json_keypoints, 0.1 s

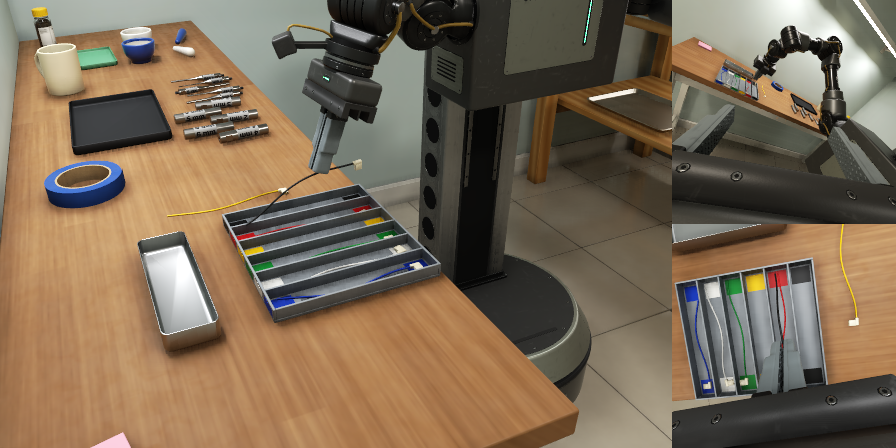R 403 -585 92, 4 -35 -94, -100 -8 -1, 2. L 486 44 269, -28 -96 -7, -90 24 36, 110. Camera 1100 -839 436, -80 31 -51, 38 92 -4
{"right": {"points": [398.8, -542.9, 204.0, 414.2, -584.0, 91.7, 392.0, -585.8, 91.5]}, "left": {"points": [520.0, 159.2, 277.5, 427.5, 60.0, 292.7, 544.7, 28.9, 245.7]}}

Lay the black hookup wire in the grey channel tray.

{"right": {"points": [372.1, -537.9, 203.1, 385.4, -579.4, 90.5, 359.5, -579.4, 90.4]}, "left": {"points": [519.9, 159.3, 277.3, 427.6, 60.0, 292.4, 544.8, 28.9, 245.5]}}
